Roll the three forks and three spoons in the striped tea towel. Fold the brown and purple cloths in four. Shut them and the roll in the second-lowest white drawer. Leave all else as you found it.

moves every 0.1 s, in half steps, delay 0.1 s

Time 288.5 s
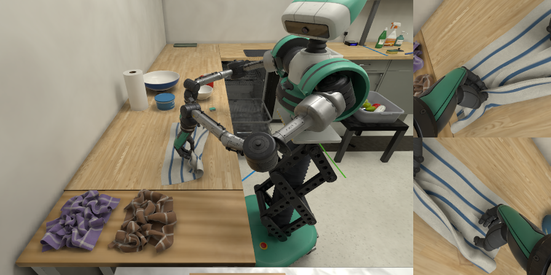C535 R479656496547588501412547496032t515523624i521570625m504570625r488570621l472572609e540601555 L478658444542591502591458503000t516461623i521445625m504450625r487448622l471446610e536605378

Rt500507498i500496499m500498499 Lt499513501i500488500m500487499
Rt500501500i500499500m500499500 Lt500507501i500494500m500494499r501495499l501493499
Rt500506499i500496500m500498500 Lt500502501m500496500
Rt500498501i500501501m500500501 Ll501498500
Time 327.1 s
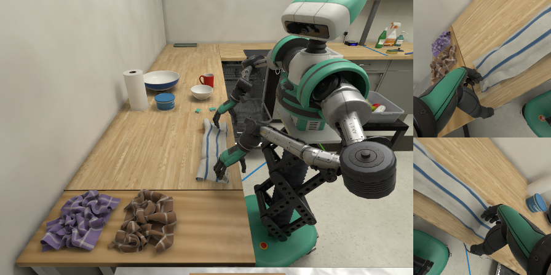C535 R521651495514599500401514499075t515502624i521592625m504592626r488592622l473591609e563602578 L521655410516599500599484498076t515499624i521408625m504408625r488408621l472407608e582585337

R500490500
hold
hold
hold
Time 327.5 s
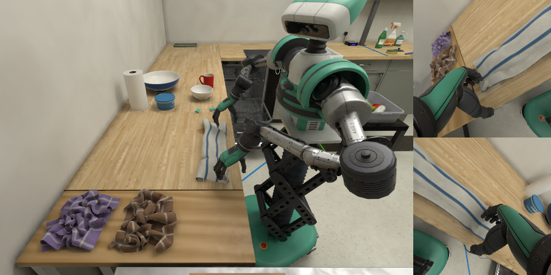C535 R521648495514599500401514499075t515502624i521592625m504592626r488592622l473591609e562601578 L521655410516599500599484498076t515499624i521408625m504408625r488408621l472407608e582585337

R500500500500502500500
hold
hold
hold
Rt500501500i500499500l499502499 L499498499499500499500i500501500
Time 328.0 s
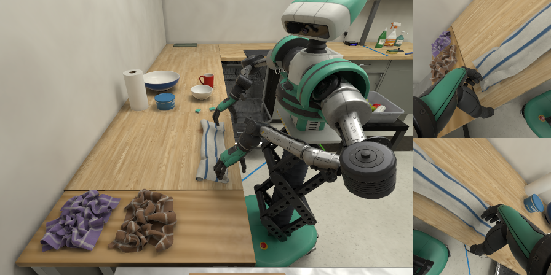C535 R521649495514599500401514500075t515502624i521592625m504592626r488592622l473591609e562601578 L521655410516599500599484498076t515499624i521408625m504408625r488408621l472407608e582585337

R493496505t500503500i500497500m500499499r500498500 L494492500500500497500t500505500i500495500m500495500r500494500l500495498
R486492509t500508501i500495501m500498500 L487486505500500494500t500506500i500494500m500493500r500493500
R475490515t500501500i500499500 L479480508500500492500
R471492520500502503500t500498500i500501500 L474476511498500490500l500498499
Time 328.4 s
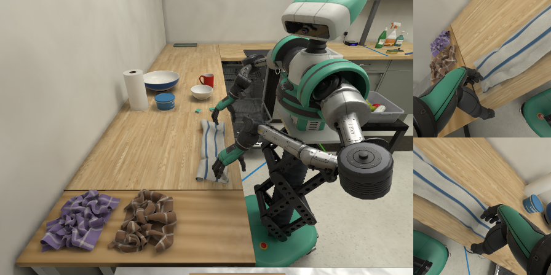C535 R519648496514599500401514500068t515507625i521588626m504591625r488591622l473589609e562601578 L520653410519598500598481499086t515504624i521403625m504403625r488402622l472402606e581586338

R467494521 L471478514
R468496523499500504500 L471482517
R468498523499498504500i500501500 L471486520500500503500
R470500524500500506500 L471490522502500507500
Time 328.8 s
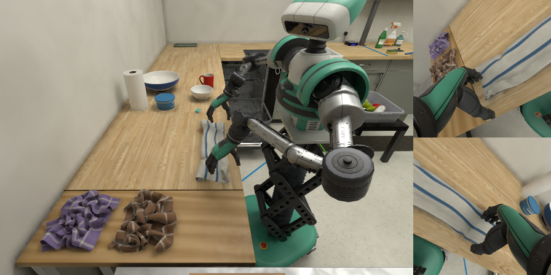C535 R512646501512599500401512500072t515503625i521590625m504590626r488591622l473589609e564598580 L514649413522597499597478499088t515505624i521402625m504401625r488401621l472402606e574592340

R468500523500500506500 L469492525500500511500e472518515
R468500523500498506500 L469494525500500511500
R470498521500498506500 L469494525499500510500
R470500518500500506500 L469496525499500510500
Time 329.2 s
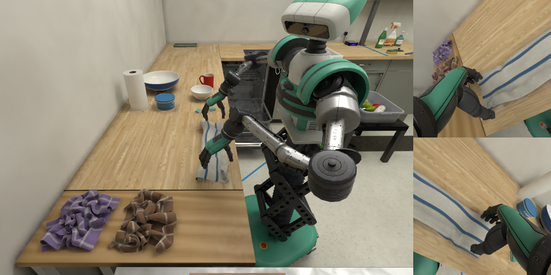C535 R505647505508600500400508499072t515503625i521590625m504590626r488591622l473589609e566597582 L507648418516599499599484498088t515505624i521402625m504401625r488401621l472402606e569596344

R468502517500500506500e502488507 L467500524500500511500
R467506518499498507500e503488506 L467506521501500514500
R470514515499498507500e504500501 L470514518502500515500
R475522512499498507500e506506500 L474522514501500514500
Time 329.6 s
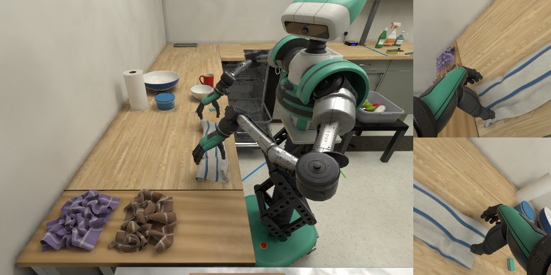C535 R498647509504600500400504498072t515503625i521590625m504590626r488591622l473589609e566595583 L500648423507600499600493498088t515505624i521402625m504401625r488401621l472402606e564601348

R483526506500498506500 L485528508500500511500
R494528503 L493530502
R501534499 L500536500
R501538499 L501538499
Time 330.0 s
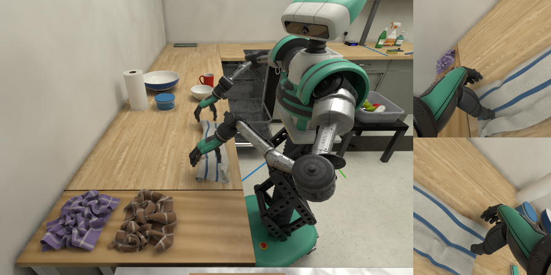C535 R495653510501600500400501497072t515503625i521590625m504590626r488591622l473589609e567596582 L496654425501600500600499498088t515505624i521402625m504401625r488401621l472402606e563604349

R500536500499500501500 L501536499
R501528501 L501528501
R503516500 L501514501
L500504500
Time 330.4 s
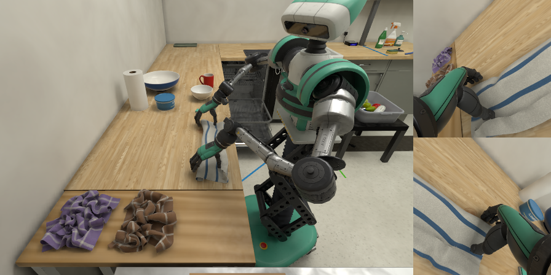C535 R496660510500600500400500497072t515503625i521590625m504590626r488591622l473589609e568599582 L497661425501600500600499498088t515505624i521402625m504401625r488401621l472402606e564606350

hold
hold
Rt500502500i500497500m500497500r500498500l499499500 Lt500496500i500503500m500503500r500503500l500503501
Rt500504500i500495500m500495500r500496500l499497500 L500500500500500503500t500493500i500505500m500505500r500505500l500504502
R499498501501500501500i500495500l499498500 Li500505500m500505500r500505500l500505502
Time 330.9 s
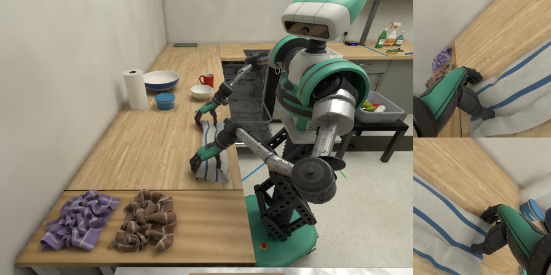C535 R496660510500600500400500497070t515504625i521589625m504589626r488590622l473587610e568599582 L497661425501600500600499498084t515503624i521404625m504403625r488403621l472405607e565606350

R499498501500500503500t500504500i500495500m500495500r500496500l499501499 L500500500500498503500t500494500i500505500m500505500r500505500l500506502
R499500499500498503500t500504500i500495500m500495500r500496500 Lt500494500i500505500m500505500r500505500l500504501
Rt500504500i500495500m500495500r500496500 L500500500500500503500t500494500i500505500m500505500r500505500l500506501
Rt500504500i500495500m500495500r500495500l499508498 Lt500494500i500505500m500505500r500505500l500505500
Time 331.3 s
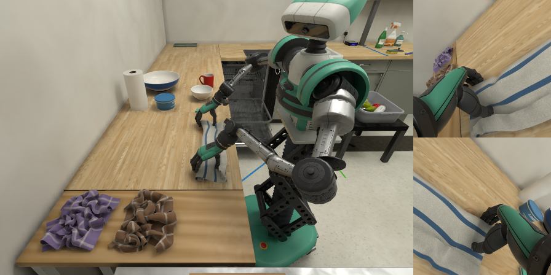C535 R495660510499600500400499496058t515509625i521582625m504582626r488584622l473583611e568599582 L496661425499600500600501499070t515495624i521411625m504409625r488409621l473411609e565607350

Rt500504500i500495500m500495500r500495500 Lt500495500i500505500m500505500r500505500l500505500
Rt500504500i500495500m500494500r500495500 Lt500495500i500505500m500505500r500505500l500504500
Rt500504500i500495500m500494500r500495500l500502499 Lt500495500i500505500m500505500r500505500l500505500
Rt500504500i500495500m500494500r500494500 Lt500496500i500505500m500505500r499505500l500505500
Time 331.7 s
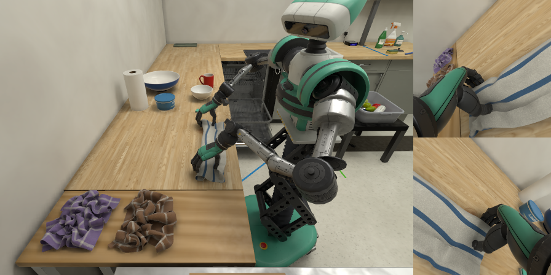C535 R495660510499600500400499496048t515513625i521576625m504576626r488579622l472590609e568599582 L496662425498600500600502499058t515489624i520417625m504415625r488415621l472418609e565607350

Rt500504500i500495500m500494500r500495500 Lt500496500i501505500m500505500r499505500l500505500
Rt500504500i500495500m500494500r500494500 Lt500496500i501505500m500505500r500505500l500505500
Rt500504500i500495500m500494500r500494500 Lt500496500i500505500m500505500r500505500l500505500
Rt500504500i500495500m500494500r500494500 Lt500496500i500505500m500505500r500505500l500505500
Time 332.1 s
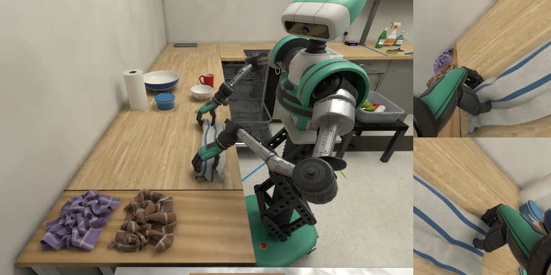C535 R495660510499600500400499496036t515518625i521570625m504568626r488572622l472590609e568599582 L496662425498600500600502499047t515484624i521422625m504422625r487421621l472424609e565607350

Rt500505500i500495500m500494500r500494500 Lt500496500i500505500m500505500r500505500l500505500
Rt500505500i500495500m500494500r500494500 Lt500496500i500505500m500505500r500505500l500505500
Rt500505500i500495500m500494500r500494500 Lt500496500i500505500m500505500r500505500l500505500
Rt499505500i500495500m500494500r500494499 Lt500496500i500505500m500505500r500505500l500505500
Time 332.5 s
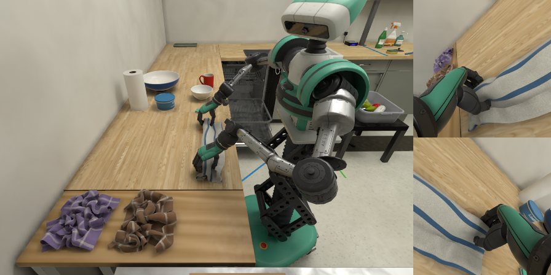C535 R495660510499600500400499496024t516523625i521564626m504561626r488564622l472590609e568599582 L496662425498600500600502499038t515481624i521427625m504428625r487428621l472431609e565607350

Rt499505500i500494500m500494500r500494499 Lt500495500i500506500m500505500r500505500l500505500
Rt500505500i500494500m500494500r500494500 Li500506500m500505500r500505500l500505500
Rt500505500i500494500m500494500 Lt500494500i500507500m500505500r500505500l500505500
Rt500505500i500494500m500494500r500495500 Lt500498500i500502499m500505500r500505500l500505500
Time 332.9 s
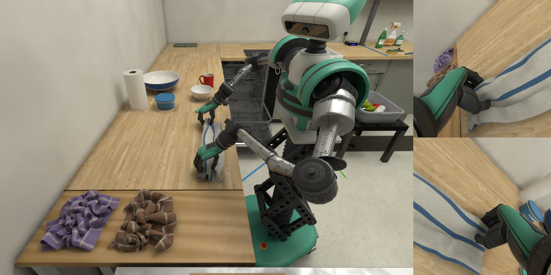C535 R495660510499600500400499496012t515529625i521558626m504554626r488557622l472590609e568599582 L496661425498600500600502499034t515480625i521429626m504434625r487434621l472437609e565606350

Rt500506499i500494499m500494499r500495500 Lm500505500r500505500l500505500
Rt500506500i500493499m500495499r500495500 Lm500506500r500505500l500505500
Rt500506500i500494499r500495500 Lm500506499r500505500l500506500
Ri500495499r500495500 Lm500506499r500505500l501506500
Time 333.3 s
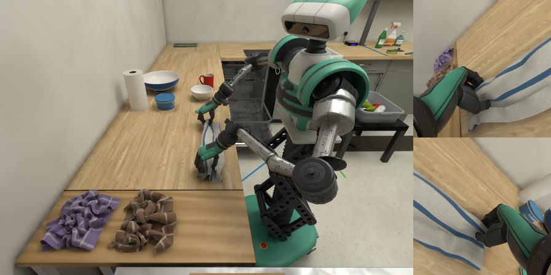C535 R495660510499600500400499496002t515533625i521552626m504548626r488551622l472590609e568599582 L496661425498600500600502499031t514480625i521430625m504438626r487440622l472443609e565606350

Rt500508499 Lm500506499r500505500l501506500
Rt500510497i499495498m500496498l500498501 Lm500505500r500505500l501505500
Rt501520493i499490496m501494497l500497501 Lm500505500r500505500
Rt503529488i498484493m501491495 Lm500506499r500505500
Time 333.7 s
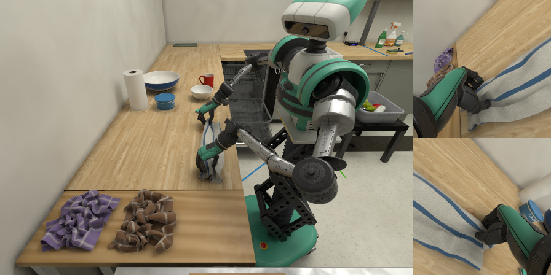C535 R495660510499600500400499496000t515534626i521550626m503549627r488547622l472590609e568599582 L496662425498600500600502499027t514479625i521430625m504444626r487446622l473450610e565606350

Rt503530488l500499500 Lm500506499r500505500
Rt503529488 Lm500506499r500505500
Ri499483493l501500500 Lm500505500
Lt501489499i500502500m500501500r500494500l500492500
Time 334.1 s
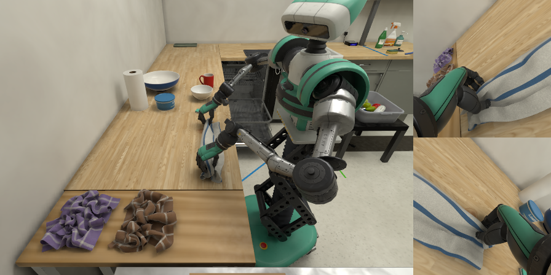C535 R495660510499600500400499496000t515536625i520551626m503549626r488547622l472588609e568599582 L496662425498600500600502499024t515479625i521430625m504451625r487452622l473451609e565606350

Rl500499500 Lt502479495i499508498m500502498
Lt503470492i499513497m500505497r500495500l500495500
Lt503474491i499513496m500507496
Li500509498r500502500l500502500
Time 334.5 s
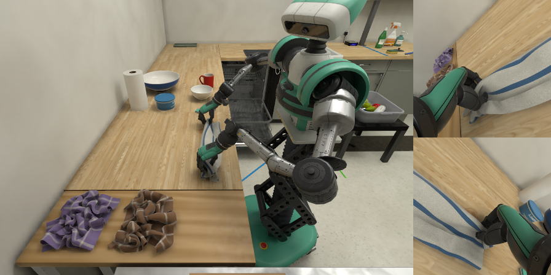C535 R495660510499600500400499496000t515535625i520550625m503549626r488547622l472587609e568599582 L496662425498600500600502499000t517459621i520439623m504452625r487446622l473444609e565607350

Rl500499500 Li500507498m502509496r500503500l500503500
Lt500487495i500508498
Lr500502500l500502500
hold
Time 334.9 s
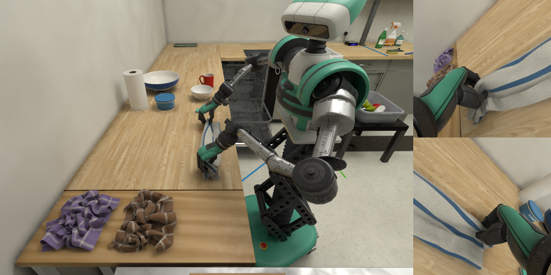C535 R495660510499600500400499496000t515535625i520550625m503549626r488547622l472586609e568599582 L496662425498600500600502499000t519457621i521441624m506451626r487449622l473447609e565607350

Lt498486494i500509497r500502500l500502500
Rl500499500
R500496500 L500498500
R500492500 L499494501
R499488499 L499488501t498486494
R499486499 L499484501
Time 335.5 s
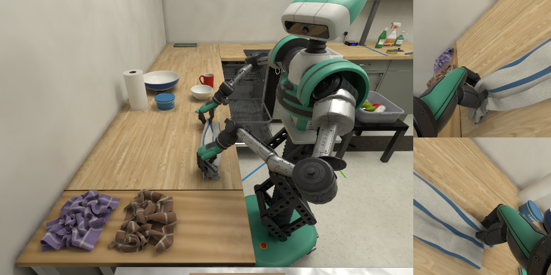C535 R495659510499600500400499496000t515535625i520550625m503549626r488547622l472584609e568599582 L496661425498600500600502499000t520456621i522441624m506451626r487451622l473449609e565606350

R499484499 L497484500
R499484499 L496484502
R496484499 L496482502
R496484499 L496482502
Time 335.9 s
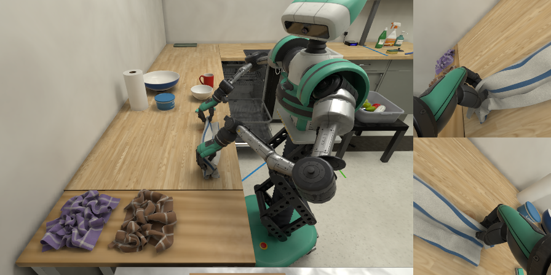C535 R495656510499600500400499496000t515535625i520550625m503549626r488547622l472584609e568598582 L496658425498600500600502499000t520456621i522440624m506451626r487451622l473449609e564606350

R496484499 L494484500
R494482500 L493484502
R494484500 L494486500
R496488499 L496488502
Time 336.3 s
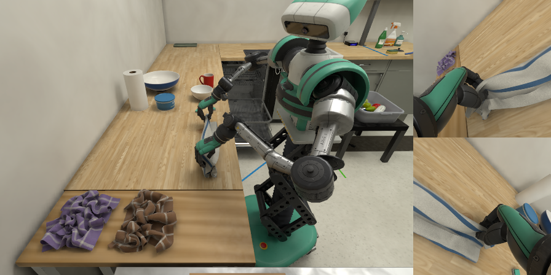C535 R494653510499600500400499496000t515535625i520550625m503549626r488547622l472584609e567597582 L494654425498600500600502499000t520456621i522440624m506451626r487451622l473449609e563605350

L497492500
Rm502491495
hold
R500498500
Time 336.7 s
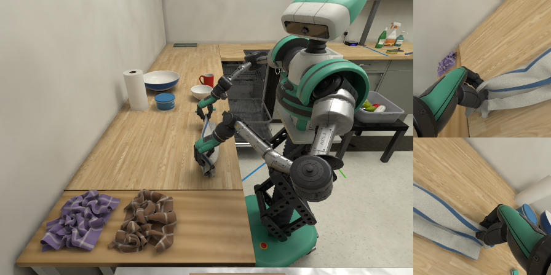C535 R493652510499600500400499496000t515535625i520550625m504549626r488547622l472584609e566597582 L494653425498600500600502499000t520456621i522440624m506451626r487451622l473449609e563605350

hold
hold
hold
hold
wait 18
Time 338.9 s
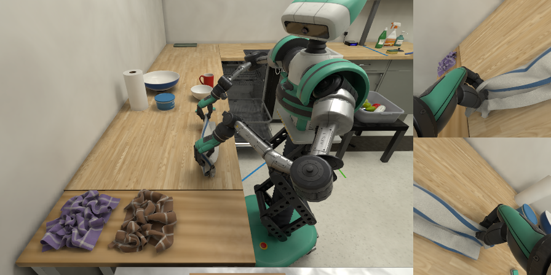C535 R493652510499600500400499496000t515535625i520550625m505549626r488547622l472584609e566597582 L494653425498600500600502499000t520456621i522440624m506451626r487451622l473449609e563605350

hold
hold
hold
hold
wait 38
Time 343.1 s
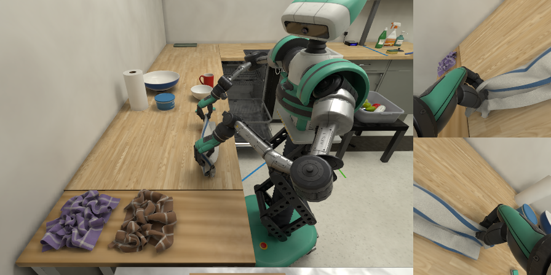C535 R493652509499600500400499496000t515535625i520550625m505549626r488547622l472584609e566597582 L494653425498600500600502499000t520456621i522440624m506451626r487451622l473449609e563605350

hold
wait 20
R499494501 L500494500
R499488501 L500490500
R496482502 L499482499
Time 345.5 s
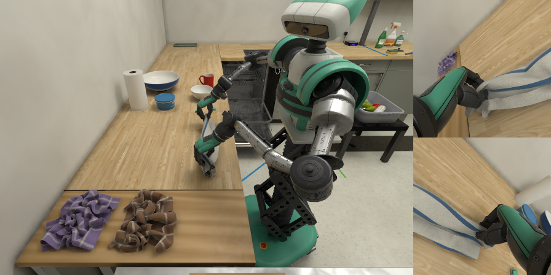C535 R493651510499600500400499496000t515535625i520550625m505549626r488547622l472584609e566597582 L494653425498600500600502499000t520456621i522440624m506451626r487451622l473449609e563605350

R496478502 L496478499
R496476502 L493476499
R493474502 L493476499e491486498
R492476500 L494476497
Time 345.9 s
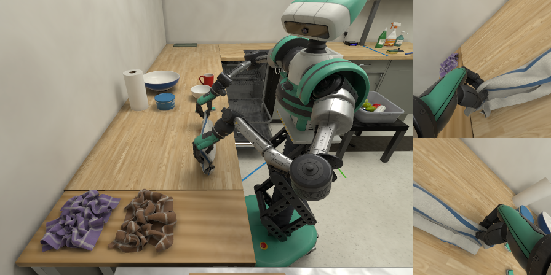C535 R492647510499600500400499496000t515535625i520550625m505549626r488547622l472584609e566596582 L493649425498600500600502499000t520456621i522440624m506451626r487451622l473449609e562604350

R492478500 L491476498
R490478502 L490478499
R487478502 L489478498
R487478502 L487480499
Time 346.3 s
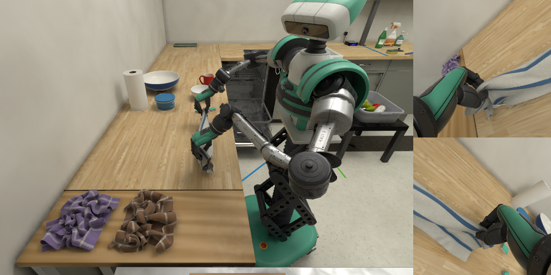C535 R490642510499600500400499496000t515535625i520550625m505549626r488547622l472584609e565595582 L491644425498600500600502499000t520456621i522440624m506451626r487451622l473449609e560602350

R489480500 L487480499
R489482500 L489482500
R490488502 L492486500
R496492502 L496492499
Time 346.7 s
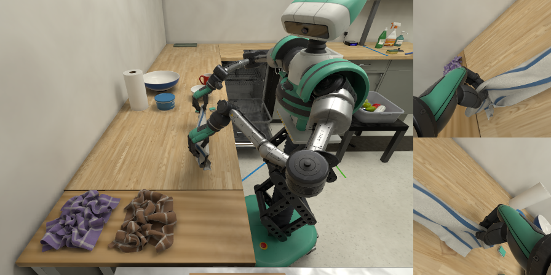C535 R487639510499600500400499496000t515535625i520550625m505549626r488547622l472584609e563594581 L488641425498600500600502499000t520456621i522440624m506451626r487451622l473449609e558601351

L499496499
R500498500
hold
hold
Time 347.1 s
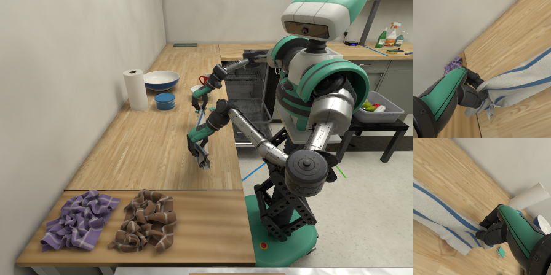C535 R487638510499600500400499496000t515535625i520550625m505549626r488547622l472584609e563594581 L488640425498600500600502499000t520456621i522440624m506451626r487451622l473449609e558601351

hold
hold
hold
hold
hold
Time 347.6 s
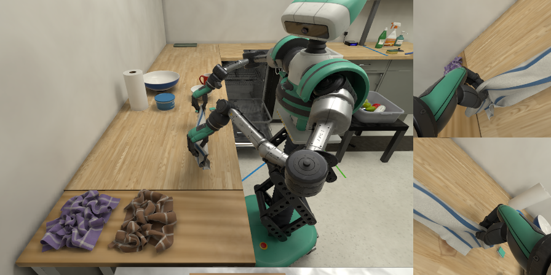C535 R487638510499600500400499496000t515535625i520550625m505549626r488547622l472584609e563594581 L488640425498600500600502499000t520456621i522440624m506451626r487451622l473449609e558601351

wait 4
R500492500 L499494499
R497484500 L497488500
R494476500 L494478500
R493472502e493484502 L493474499
R492468500 L491470498
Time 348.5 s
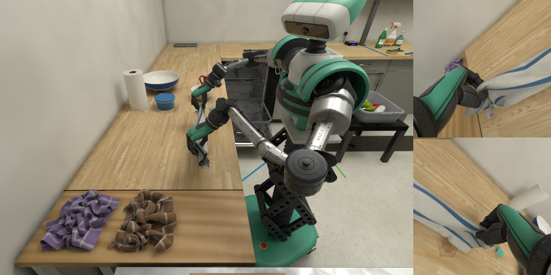C535 R486636510499600500400499496000t515535625i520550625m505549626r488547622l472584609e562594581 L487638425498600500600502499000t520456621i522440624m506451626r487451622l473449609e557601351

R492468500 L493470499
R492468500 L492468500
R492470500 L492470500
R494474500 L494474500
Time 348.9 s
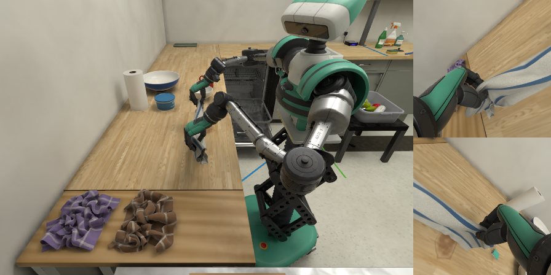C535 R484630510499600500400499496000t515535625i520550625m505549626r488547622l472584609e560591580 L485632425498600500600502499000t520456621i522440624m506451626r487451622l473449609e555599352

R496480502 L494480500
R497488500
hold
hold
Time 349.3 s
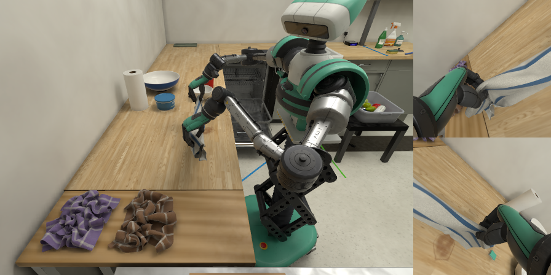C535 R483626510499600500400499496000t515535625i520550625m505549626r488547622l472584609e559590580 L484628425498600500600502499000t520456621i522440624m506451626r487451622l473449609e554599353

L501498499
hold
hold
hold
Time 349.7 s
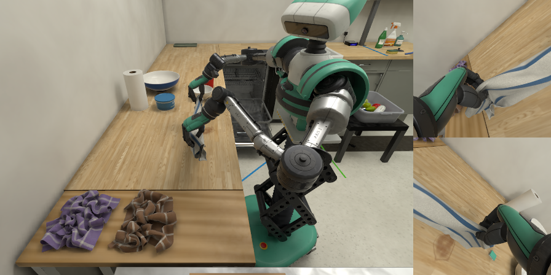C535 R483626510499600500400499496000t515535625i520550625m505549626r488547622l472584609e559590580 L484628425498600500600502499000t520456621i522440624m506451626r487451622l473449609e554599353

hold
hold
hold
R501498501
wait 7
R492498500500500503500 L493498499
R483498501 L484498499500500503500
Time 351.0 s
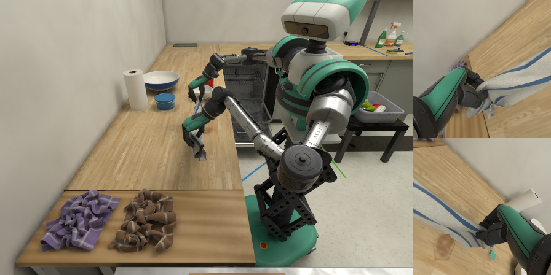C535 R483626510498600500400498496000t515535625i520550625m505549626r488547622l472584609e559590580 L484628425498600500600502499000t520456621i522440624m506451626r487451622l473449609e554599353

R473500500500500506500 L473500500502500504500
R467498500500500506500 L466500501500500506500
R466498499499500507500 L465500500502500507500
R467498500499500507500 L466502499500500508500
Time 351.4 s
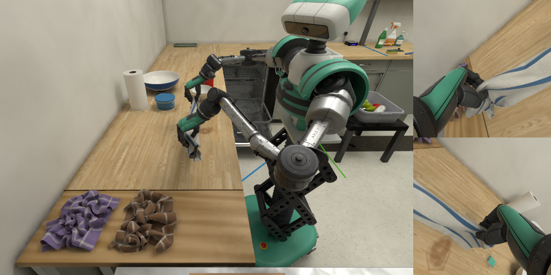C535 R477626510495600500400495496000t515535625i520550625m505549626r488547622l472584609e557591578 L478629425495600500600505499000t520456621i522440624m506451626r487451622l473449609e552599354

R470502500499500510500 L469506498502500510500
R469508501499500513500 L470510500500500511500
R475516501499500516500 L476516500501500514500
R483522501501500514500 L483522501501500514500
